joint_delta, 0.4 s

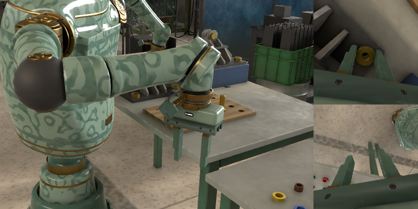R joints 97 66 -86 110 128 -113 6, 454 -336 984, -1 1 -100, -96 27 1, 48. L joints 43 113 -88 91 120 -61 157, 121 690 853, -25 7 -97, 25 97 0, 35. Torso joints 305. Base. Camera 538 -1071 1376, -20 92 -35, 97 22 2

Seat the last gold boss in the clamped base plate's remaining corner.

L500496501494502497498465 B500500500
